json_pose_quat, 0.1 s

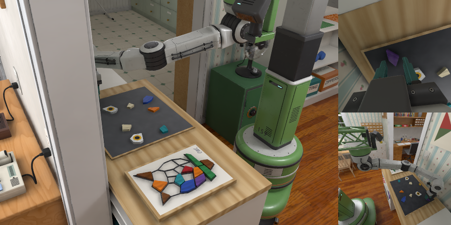R 862 -339 53, 0 1 -100, -100 7 0, 41. Base. Camera 1259 919 818, -46 -70 -55, -84 54 3
{"arm": {"position": [0.862, -0.339, 0.053], "rotation": [0.000, -0.681, 0.732, 0.003], "gripper": 0.041}, "base": [0.000, 0.000, 0.000]}

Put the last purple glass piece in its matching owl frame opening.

{"arm": {"position": [0.864, -0.342, 0.050], "rotation": [0.001, -0.681, 0.733, 0.000]}}
